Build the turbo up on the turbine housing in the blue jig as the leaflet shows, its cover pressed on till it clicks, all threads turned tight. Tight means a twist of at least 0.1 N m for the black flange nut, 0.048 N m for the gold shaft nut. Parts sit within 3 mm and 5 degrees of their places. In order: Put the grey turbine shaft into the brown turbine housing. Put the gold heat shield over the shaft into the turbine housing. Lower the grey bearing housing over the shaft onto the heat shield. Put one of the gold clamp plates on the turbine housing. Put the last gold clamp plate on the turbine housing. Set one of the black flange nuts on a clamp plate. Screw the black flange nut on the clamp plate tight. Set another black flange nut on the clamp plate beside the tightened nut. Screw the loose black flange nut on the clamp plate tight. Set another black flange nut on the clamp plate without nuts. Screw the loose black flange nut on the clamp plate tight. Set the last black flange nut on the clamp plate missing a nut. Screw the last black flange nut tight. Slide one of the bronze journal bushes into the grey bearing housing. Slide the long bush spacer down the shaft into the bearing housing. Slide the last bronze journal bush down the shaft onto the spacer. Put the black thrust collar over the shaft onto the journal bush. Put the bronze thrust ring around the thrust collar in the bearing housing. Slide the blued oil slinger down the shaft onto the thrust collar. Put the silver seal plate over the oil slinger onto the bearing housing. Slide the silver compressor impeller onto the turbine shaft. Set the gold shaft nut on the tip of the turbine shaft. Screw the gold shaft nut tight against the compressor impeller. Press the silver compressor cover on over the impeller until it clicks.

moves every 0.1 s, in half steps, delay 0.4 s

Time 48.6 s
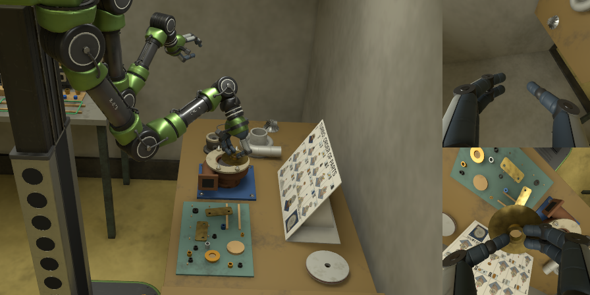C532 R525729610500600500431500572019t500482629i512518631m488518631e450692564 L484688742564538567461591485035t500526645i512475646m488474647e419702648

R487498635501478499500
R485498631503478500500
R487504613503482500500
R488510587503486500500
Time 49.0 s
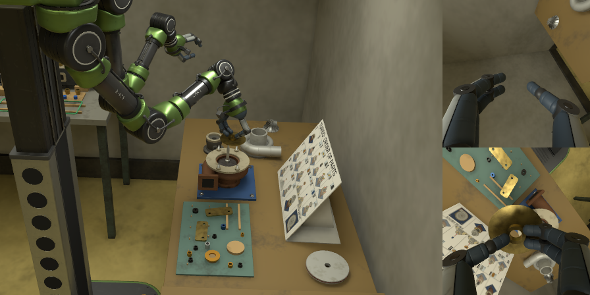C532 R523725633500600499422500562019t500482629i512518631m488518631e454685577 L484688742564538567461591484035t500526645i512475646m488474647e419702648

R494514552501490499500
R495512524
R497508506
hold
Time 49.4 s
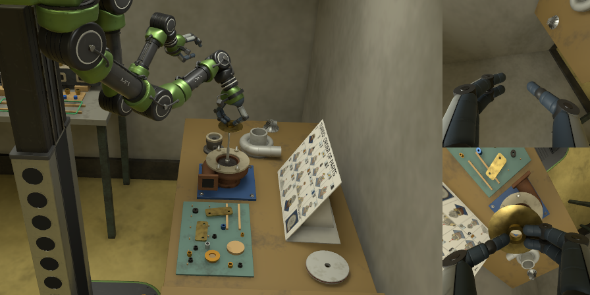C532 R522725655499600500415500552019t500482629i512518631m488518631e457673591 L484688742564538567461591484035t500526645i512475646m488474647e419702647

hold
hold
hold
hold
